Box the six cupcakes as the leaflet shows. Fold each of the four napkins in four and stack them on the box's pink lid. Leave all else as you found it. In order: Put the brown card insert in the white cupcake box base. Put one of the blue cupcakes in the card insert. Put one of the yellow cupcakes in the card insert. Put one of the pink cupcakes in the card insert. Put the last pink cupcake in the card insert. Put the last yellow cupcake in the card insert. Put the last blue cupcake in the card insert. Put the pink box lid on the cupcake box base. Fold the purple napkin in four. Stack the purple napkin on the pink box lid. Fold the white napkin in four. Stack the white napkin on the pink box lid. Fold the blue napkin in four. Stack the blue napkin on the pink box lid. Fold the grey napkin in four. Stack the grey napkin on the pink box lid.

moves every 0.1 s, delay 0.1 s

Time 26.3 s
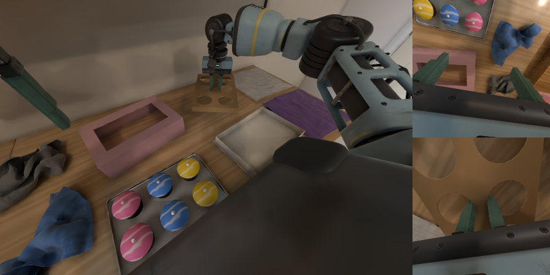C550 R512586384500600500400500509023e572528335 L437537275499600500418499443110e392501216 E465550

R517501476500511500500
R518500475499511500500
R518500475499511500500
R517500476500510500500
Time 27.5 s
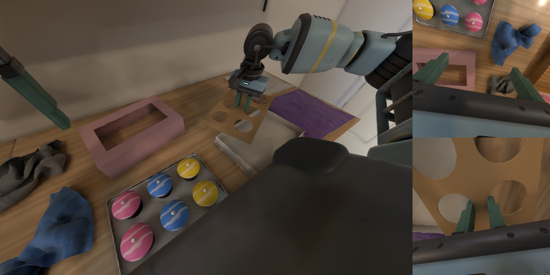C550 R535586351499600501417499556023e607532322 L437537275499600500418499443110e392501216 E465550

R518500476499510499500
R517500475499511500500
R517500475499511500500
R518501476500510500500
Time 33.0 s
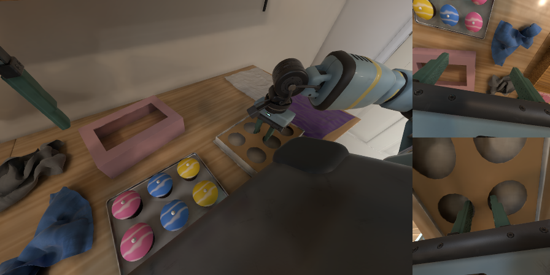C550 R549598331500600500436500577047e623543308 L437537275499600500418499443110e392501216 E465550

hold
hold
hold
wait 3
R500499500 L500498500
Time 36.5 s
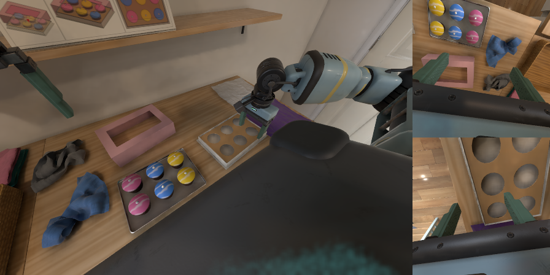C550 R542601341500600501436499577079e615545319 L430540285499600501418499443110e386520234 E465550

R497502505
hold
hold
hold
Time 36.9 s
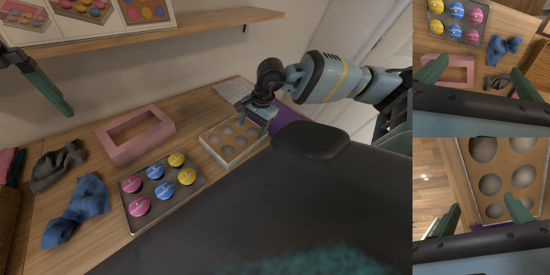C550 R543601341500600500436500577079e616545317 L430540285499600500418499443110e387520232 E465550

hold
hold
hold
hold
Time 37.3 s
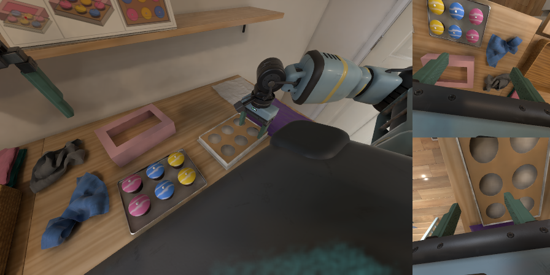C550 R543601341500600500436500577079e616545317 L430540285499600500418499443110e387520232 E465550

R496500497500499500510 L499501498
R491501494500498500500 L496503497e497495493
R483501489500495500500 L492506496e494492486
R475500484500493500500 L489508493e492495484
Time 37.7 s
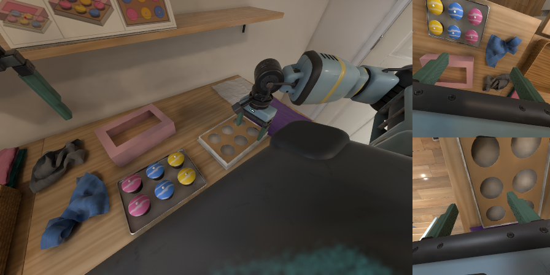C550 R539601338500600500433500575089e613544319 L428542284499600500418499443110e385518229 E465550

R468500480500492500500 L487510490e490496480
R465502478500491500500 L485514489e489497478
R463501477500490500500 L484512489e490495476
R464502477500490500500 L484513489e490498477
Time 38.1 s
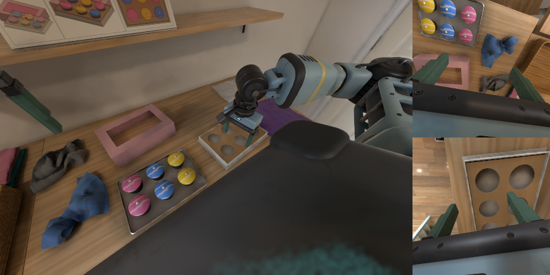C550 R524602329501600500424500565089e601544329 L422547279499600499418499443110e381517220 E465550

R464501477500491501500 L485511489e493497478
R464502476499491500500 L485514489e492502481
R464501476500490500500 L484513489
R463501477500490500500 L483512490
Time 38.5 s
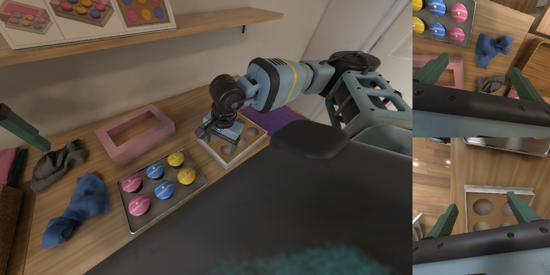C550 R508603319500600500415500553089e582544338 L415553275500600500418499443110e377518211 E465550

R464501477500490500500 L484513489
R464501477500491501500 L484513489
R464501477500491501500 L484512489
R464501476499490500500e452498503 L484512489
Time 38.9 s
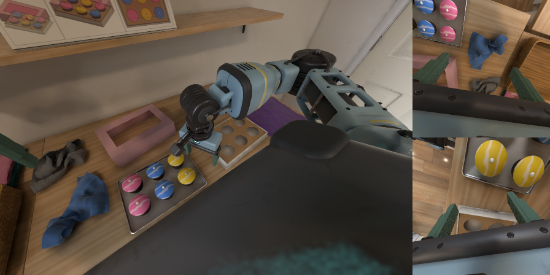C550 R492604309500600501408500540089e561545342 L408559270500600500418500443110e374523204 E465550

R464502477499490500500 L485513489
R464503477500491500500 L484513489
R465506477500491501500 L484513489
R466509477500492501500 L485513489e496507481
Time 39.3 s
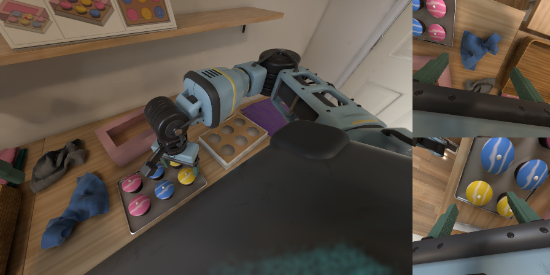C550 R476605298500600500404500526089e540545341 L401564265500600500418500443110e371527197 E465550

R470511479500494500500 L486511490e497506483
R475511483500495500500 L488509492e498505487
R483509488500496501500 L492507494
R490506493 L495504497500499500500
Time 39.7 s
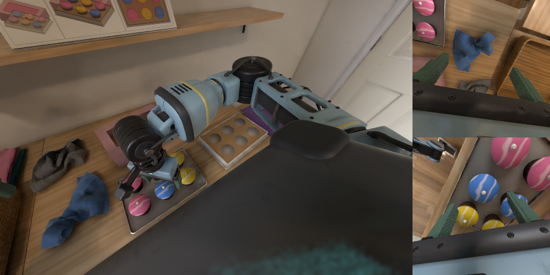C550 R465610291500600500402500518089e527548337 L396568261500600500418500443110e371530191 E465550

R496503497500499500500 L498502499
hold
hold
R500501500
R501504501
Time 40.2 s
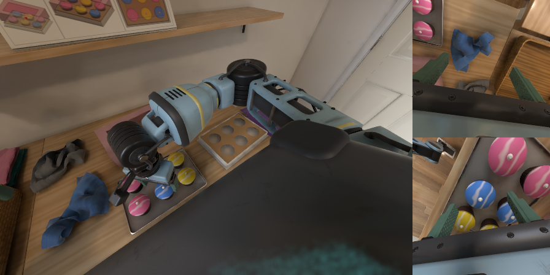C550 R464610290500600500402500517089e525548336 L395569261500600500418500443110e370530190 E465550

R501509501
R501513501
R501516501
R501517500
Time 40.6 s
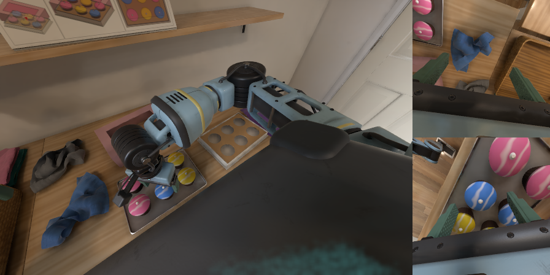C550 R464615290500600500402500517089e526552336 L395569261500600500418500443110e370530190 E465550

R501516500
R500514500
R500510500
R500506500
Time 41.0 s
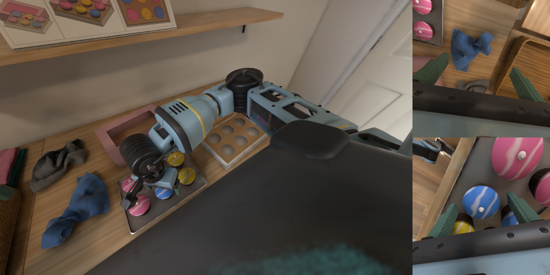C550 R465621290500600500402500517089e526555336 L395569261500600500418500443110e370530190 E465550

hold
hold
hold
R500500500500500500497
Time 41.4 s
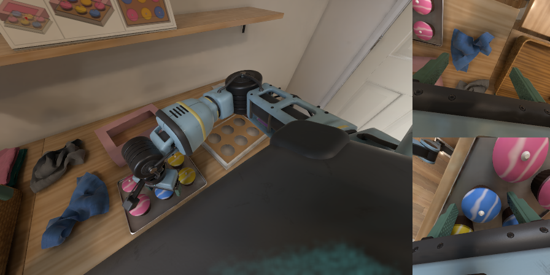C550 R465622290500600500402500517089e526555336 L395569261500600500418500443110e370530190 E465550

R500500500500500500496
hold
R500500500500500500497
hold
